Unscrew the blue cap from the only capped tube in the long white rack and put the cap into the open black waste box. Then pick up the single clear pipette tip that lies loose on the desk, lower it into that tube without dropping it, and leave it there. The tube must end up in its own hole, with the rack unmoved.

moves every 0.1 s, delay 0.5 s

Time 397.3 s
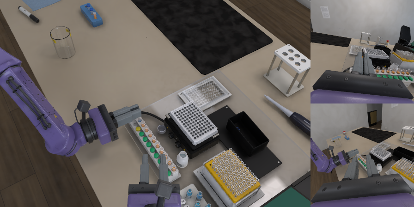C554 R497647327500526597600500500026e490612193 L487674378590500543543500410006e381631400

hold
hold
L500500500500500500514
L500500500500500500507
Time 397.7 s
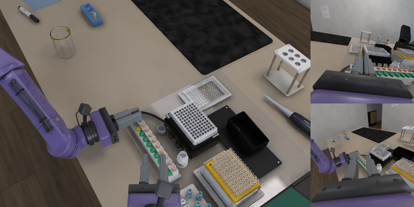C554 R497647327500526597600500500026e490612193 L487677378590500543543500410006e383632400

hold
hold
L499500500
L496499498
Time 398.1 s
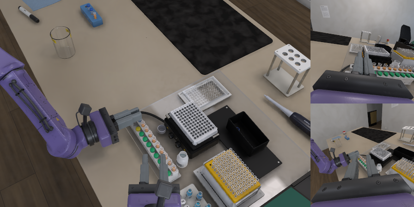C554 R497647327500526597600500500026e490612193 L487677378590500543543500410006e383633400

L492498496
L486494493
L481490491500500500527
L477480489
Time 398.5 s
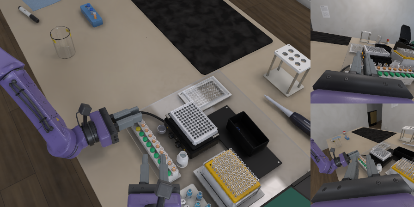C554 R497647327500526597600500500026e490612193 L487677378590500543543500410013e383633400

L475472488
L478469489
L482473491
L489482495
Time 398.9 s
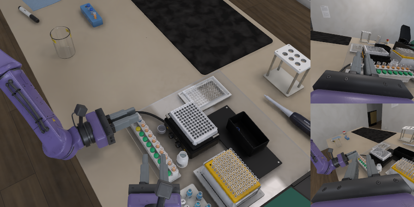C554 R497647327500526597600500500026e490612193 L484676377590500543543500410013e381632400

hold
hold
L500499500
hold
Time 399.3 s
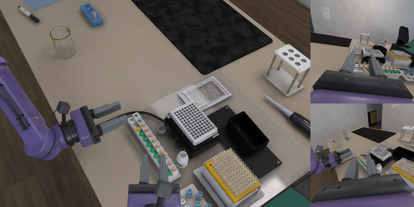C554 R497647327500526597600500500026e491612193 L475667373590500543543500410040e373630401

hold
hold
hold
hold
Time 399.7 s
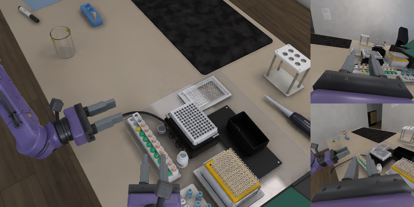C554 R497647327500526597600500500026e490612193 L474664372590500543543500410040e370628401

hold
hold
hold
hold
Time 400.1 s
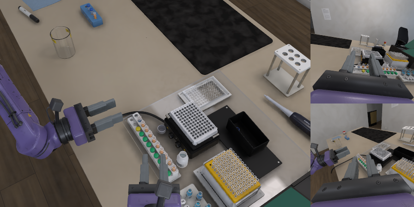C554 R497647327500526597600500500026e490612193 L473664372590500543543500410040e369628401

hold
hold
hold
hold
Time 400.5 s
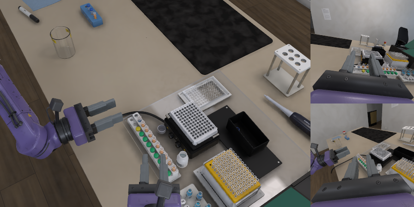C554 R497647327500526597600500500026e490612193 L473664372590500543543500410040e369628401

hold
hold
hold
hold
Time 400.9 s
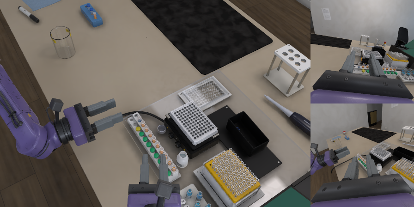C554 R497647327500526597600500500026e490612193 L474664372590500543543500410040e369628401

hold
hold
hold
hold
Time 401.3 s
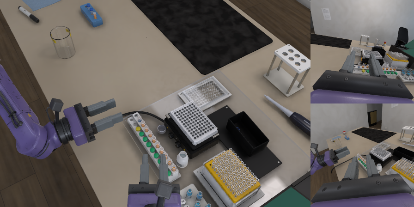C554 R497647327500526597600500500026e490612193 L474664372590500543543500410040e369628401

done
